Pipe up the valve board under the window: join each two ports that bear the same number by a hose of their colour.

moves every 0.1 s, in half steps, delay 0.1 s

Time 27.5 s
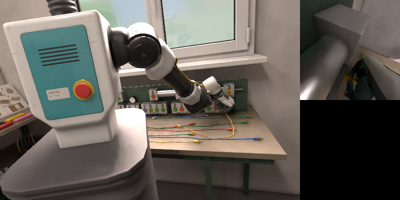C516 R599606501494592539595517475001t516535606i518557609m506545562r490543556l477542551e538553417

Rt500493499i499508499m500499502r500499501l500499501
Rt500490501i498510499m500499506r500500503l501498504
Rt500494501i499506500r500499504l501499503
Rt501499500m500500506r500498507l501498505
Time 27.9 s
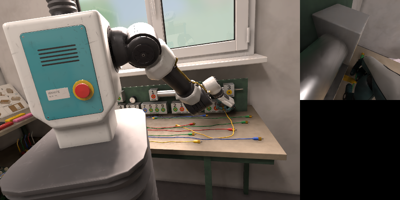C516 R599606501494592539595517475012t516528606i517566608m506544565r490542557l478541552e538554416

R498492496t501501500m500500506l500500503
R502484490504502502500m500500505r500499505l500500503
R505472480r500500502
R501462468r500500502l501500501
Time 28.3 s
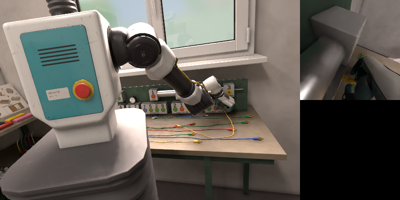C516 R599605500494591540595518475015t517526607i517568608m506544573r490540565l478540557e539554415

R486456461496496496500m500500501l501500501
R458460456489490485500
R427476471489484477500l500499501
R400502506497480478500
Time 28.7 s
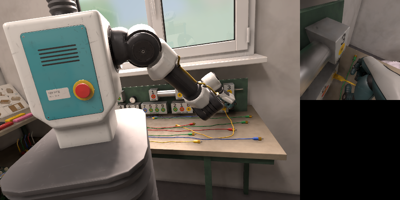C516 R595598493497593536597511478015t517526607i517568608m506544574r490540566l479540559e544555405

R384524539507478484500
R379536559512480491500
R379538561514480495500
R379534561514478497500
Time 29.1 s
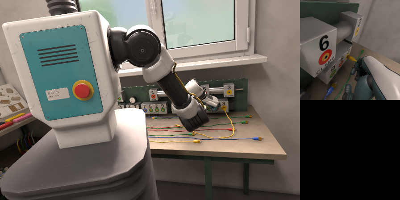C516 R574603500502592540600502492015t517526607i517568608m506544574r490540566l478539559e531565403

R388526553512480497500
R406518542510484498500
R435508527506488500500
R470502511504494500500
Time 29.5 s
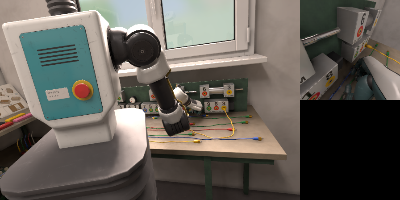C516 R553608510498589546600500504015t517526607i517568608m506544574r490540566l478539559e514570407

R490498504
hold
hold
R500502504
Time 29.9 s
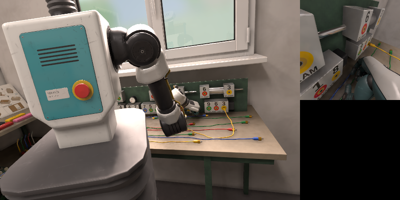C516 R551609511497588547600500506015t517526607i517568608m506544574r490540566l478539559e512570408

R501510512
R503520522498498500500
R503524526
R503528520
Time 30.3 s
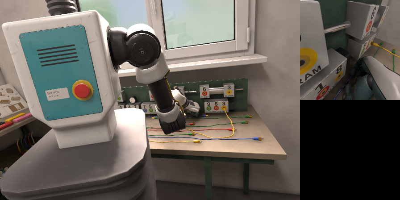C516 R552612514497588547600500506015t517526607i517568608m506544574r490540566l478539559e511569410

R501526512
R500520504
R498512500
R496506494
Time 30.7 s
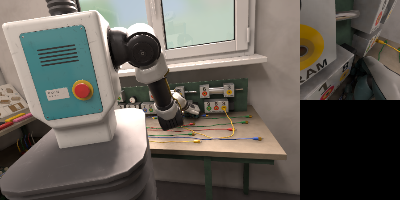C516 R552617517497588547600500507015t517526606i517568608m506544574r490540566l478539559e510568414

R496506490
R495504480
R491504470
R486504455t497499501
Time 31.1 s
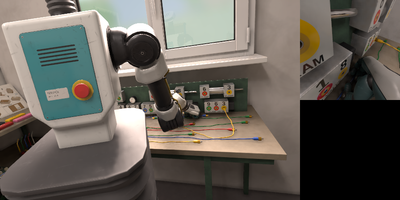C516 R552617515497588547600500507013t520527606i517568608m506544574r490540566l478539559e510568413

R484504447
R482504443t496498502
R483504441
R483504441t495497502
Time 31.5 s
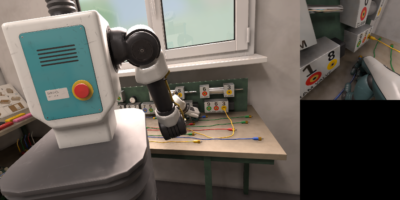C516 R549617507497588547600500507013t519528606i517568608m506544574r490540566l478539559e510572404

R483504441
R482504443t494496501
R483504441
R483506441
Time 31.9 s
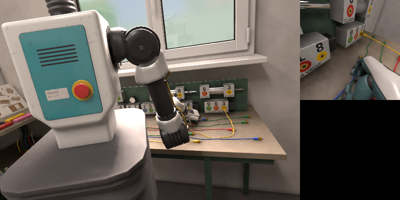C516 R546617497497588547600500506014t518527606i517568608m506544574r490540566l478539559e510575394

R482504443
R484496451
R490484464498502500500t498500500i500497499
R501472482498514500500t501504499i501494498m500500497r500500497l501500498
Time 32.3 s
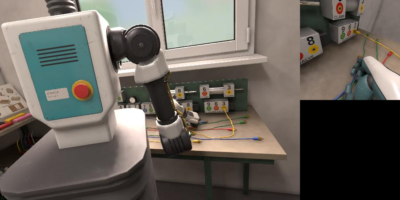C516 R544616488497588547600500506015t516526606i517568608m506544574r490540566l478539559e510576384

R512464501498530500500t502501500i500501500m500500501r501500500l501500501
R522468511498544500500i500502501m500500501r500500501
R525478513496552500500r500500501
R528484511496558502500
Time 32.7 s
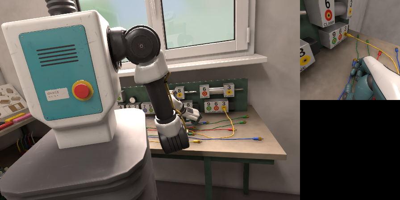C516 R547611487506589545599501485013t517527606i517567608m506544574r490540566l479539560e509576388

R528484511496558502500
R530484509496558502500
R530484509496558500500
R532484511496558500500
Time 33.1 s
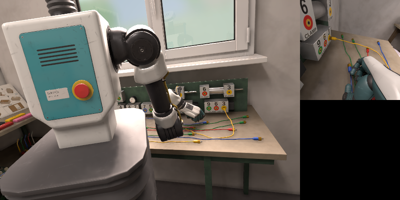C516 R553609489521590537586501448014t517527607i518567608m506544574r490540566l479539560e507573403

R529484513496556502500
R524486509496548502500
R518488505498536502500
R510492500498520500500
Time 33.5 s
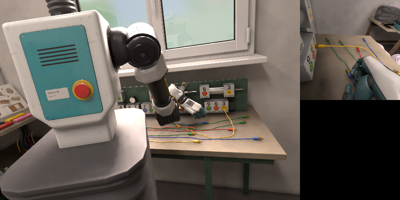C516 R559607491532591525562500422014t517527607i518567608m506544574r490540566l479539560e508565420

hold
R498496498
hold
hold
hold
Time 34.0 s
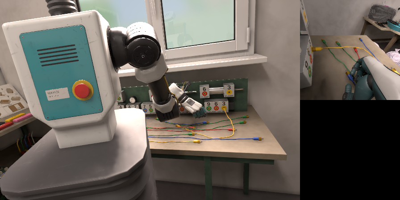C516 R560606491533591523558499418014t517527607i518567608m506544574r490540566l479539560e508562424

hold
R498498500
hold
hold
R498496500
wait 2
B502503499
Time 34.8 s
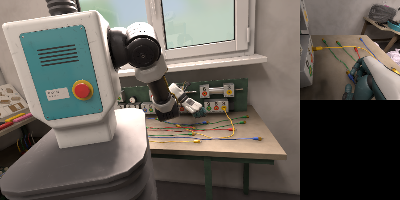C516 R560607492533591523558499418014t517527607i518567608m506544574r490540566l479539560e508562425

B507512493
B514525485
B521538477
B527547473
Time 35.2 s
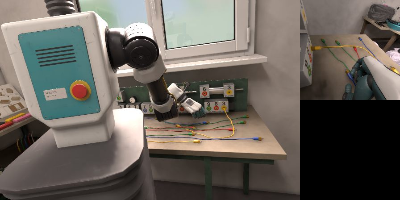C516 R559607491533591523556500417014t517527607i518567608m506544574r490540566l479539560e504562426

B530552470
B531553468
B529550469
B525543474
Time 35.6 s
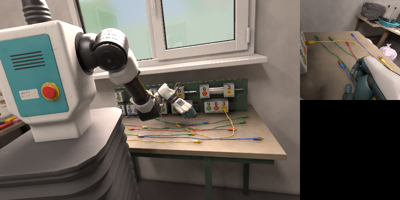C516 R546606493536591519549499413014t517527607i518567608m506544574r490540566l479539560e487562432

B519533480
B512521487
hold
hold
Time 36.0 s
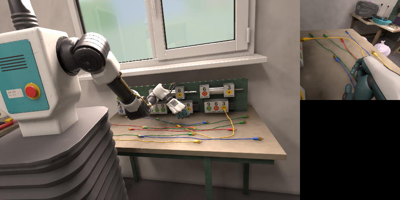C516 R538606495537591517543499410014t517527607i518567608m506544574r490540566l479539560e476562437

hold
hold
hold
hold
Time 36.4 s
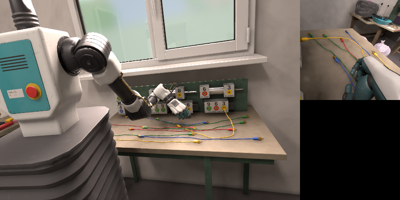C516 R540607494537591517543500410014t517527607i518567608m506544574r490540566l479539560e476562437

hold
hold
hold
R520484497504504494500
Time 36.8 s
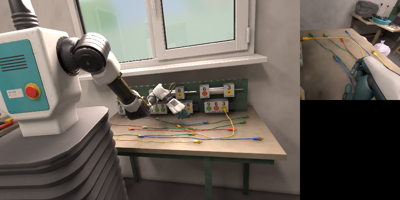C516 R539606495537591517543499410014t517527607i518567608m506544574r490540566l479539560e476562437

R546476494507510488500
R577478483507512488500
R589492472504510492500
R581504468500506498500
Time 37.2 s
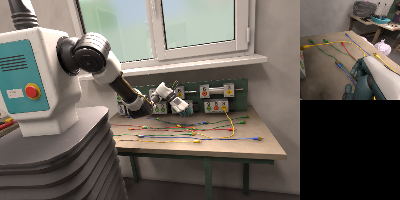C516 R547604494543589518539500408014t517527607i518567608m506544574r490540566l479539560e480560438

R557512470498504504500
R529510481
hold
hold
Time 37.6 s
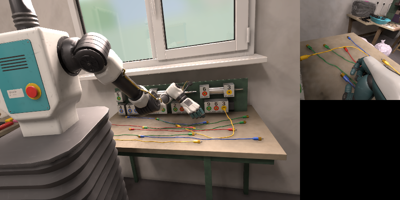C516 R560606488542589516536500407014t517527607i518567608m506544574r490540566l479539560e487557437

hold
hold
hold
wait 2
R504506492500498500500
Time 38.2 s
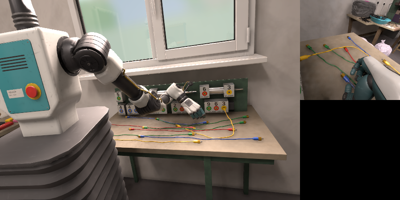C516 R560606488542589516536500407014t517527607i518567608m506544574r490540566l479539560e487557437

R513518489500496500500
R523530483500496500500
R525534485502496500500
R519534489500496498500
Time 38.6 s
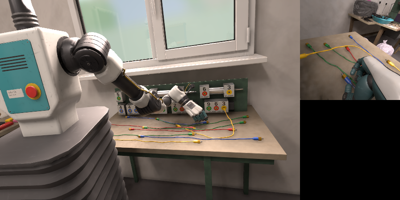C516 R563611486542589517538500407014t517527607i518567608m506544574r490540566l479539560e488557436

R508530492
R500520498500498500500
R498512498
R498504500
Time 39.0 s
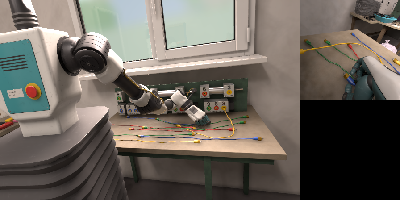C516 R565617485542589517539499408014t517527607i518567608m506544574r490540566l479539560e489556437

hold
hold
Rt501505500i500496501
hold
